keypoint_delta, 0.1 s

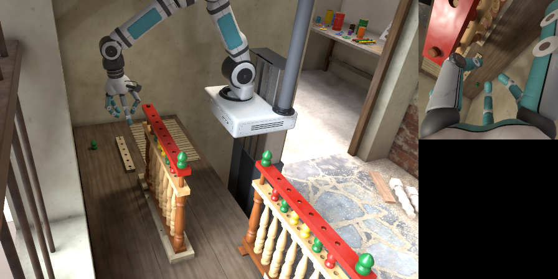R -285 617 1172, 12 99 5, -99 13 -9, 44, tips 0 -30 146, 112 -37 129, 17 24 146, -18 24 147, -111 -36 131. Base. Camera 1004, 4 52 85, 100 -7 0

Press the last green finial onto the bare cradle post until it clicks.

R471527539508498502499502499t500500500i500500500m500500500r500500499l498499498 B500500500
